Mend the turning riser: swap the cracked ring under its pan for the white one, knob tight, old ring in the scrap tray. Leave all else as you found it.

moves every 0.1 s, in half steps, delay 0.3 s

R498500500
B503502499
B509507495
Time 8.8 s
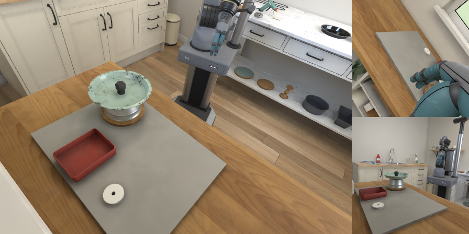C547 R549589418500600500460500408080t513490603i518589604m503590605e554528521

B519514489
B529520484
B537526480
B543530476
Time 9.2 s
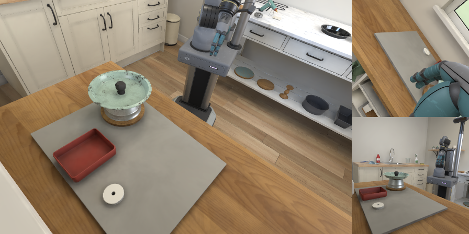C547 R548589416500600500459500409080t513490603i518589604m503590605e554528519

B549534473
B553536471
B555538470
B554538470
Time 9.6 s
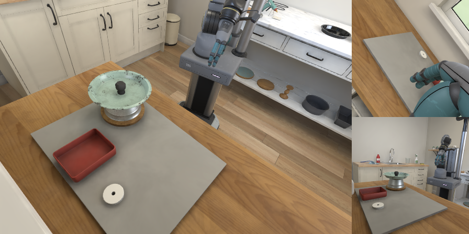C547 R545589397500600500454500411080t513490603i518589604m503590605e558528501

B552536471
B549533473
B544530476
B537526480
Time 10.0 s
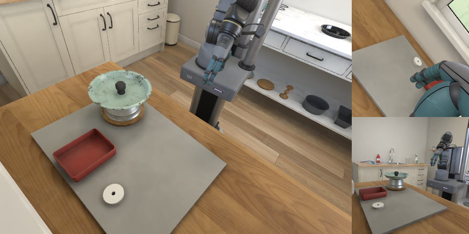C547 R539589370500600500446500416080t513490603i518589604m503590605e561528474

B529521484
B520514489
B510507494
hold
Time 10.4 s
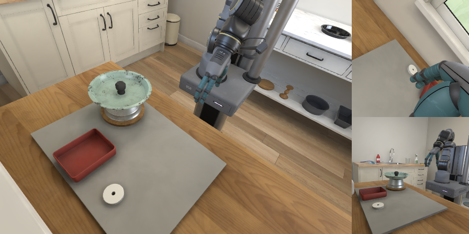C547 R533589350500600500440500420080t513490603i518589604m503590605e561528451

hold
hold
hold
R494500501500502500500
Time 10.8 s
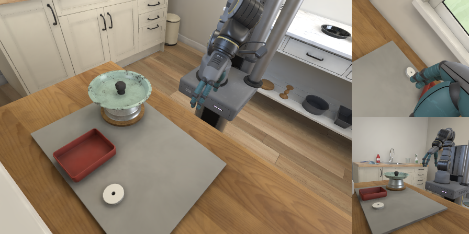C547 R531589346500600500439500421080t513490603i518589604m503590605e561528444

R477502509500510500500t500506501i500494501m500494500
R457506519500522500500t500511501i500489501m500488500
R438510527500534500500t500508501i500494501m500488500
R427512532500540500500t500505500i500496500m500495500
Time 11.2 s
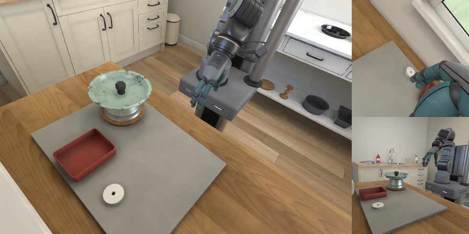C547 R530589346500600500439500421080t513490603i518589604m503589605e561528444

R420512535500542500500t500504500i500498500
R418512536500544500500t501520500i500486500m500495500
R418512536500544500500t500501500i500498500m500499500
R418512536500544500500t500513499i500492500m500494499
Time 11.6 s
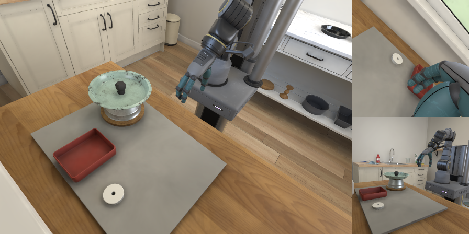C547 R520591351500600500424500435066t513500605i518579606m503578605e562528444

R418510536500544500500t499492499i500505499m500501500
R418512536500544500500
R418512536502544500500t500491500
R418512536502544500500i500502500
